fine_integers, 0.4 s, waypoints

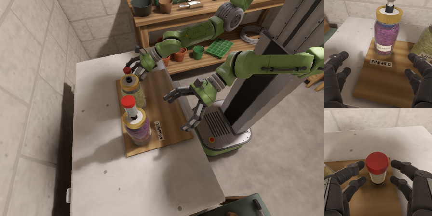R 648 -123 69, 84 -5 -55, -6 -100 0, 49, tips 18 -32 147, 18 33 147, -18 32 147, -18 -32 147. L 510 186 134, 83 14 -54, 17 -99 1, 115, tips 18 65 146, 18 -65 147, -18 -66 147, -18 65 147. Base. Camera 618 427 586, -12 -52 -85, -96 27 -3
64756,-12273,6918,27374,-776,14833,4904,1840,-3247,14682,1842,3257,14688,-1842,3196,14694,-1842,-3216,14653,51001,18550,13399,-26865,-2327,-14671,11492,1838,6546,14639,1842,-6546,14704,-1842,-6556,14679,-1842,6489,14655,0,0,0

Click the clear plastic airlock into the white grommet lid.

64780,-12267,6914,27374,-778,14835,3373,1841,-2396,14674,1842,2415,14678,-1842,2277,14684,-1842,-2374,14643,51021,18551,13394,-26867,-2330,-14671,11487,1839,6540,14642,1842,-6546,14688,-1842,-6620,14672,-1842,6523,14647,2,-16,0
